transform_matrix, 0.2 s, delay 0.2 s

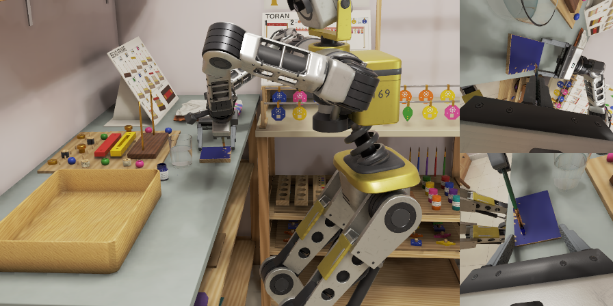R 300 -301 17, 13 73 -67, 98 -18 0, 89. L 293 -193 93, -11 -76 -64, -12 -63 77, 5. Base. Camera 506 1539 591, -13 -94 -31, -99 14 -4
right matrix: 0.118 0.984 0.133 0.300 0.661 -0.178 0.729 -0.301 0.741 0.002 -0.671 0.017; gripper: 0.089
left matrix: 0.987 -0.116 -0.111 0.293 -0.160 -0.630 -0.760 -0.193 0.018 0.768 -0.640 0.093; gripper: 0.005
base: 0.000 0.000 0.000

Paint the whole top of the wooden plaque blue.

right matrix: 0.118 0.984 0.133 0.300 0.661 -0.178 0.729 -0.301 0.741 0.002 -0.672 0.017; gripper: 0.079
left matrix: 0.987 -0.116 -0.111 0.293 -0.160 -0.633 -0.758 -0.186 0.018 0.766 -0.643 0.088; gripper: 0.000
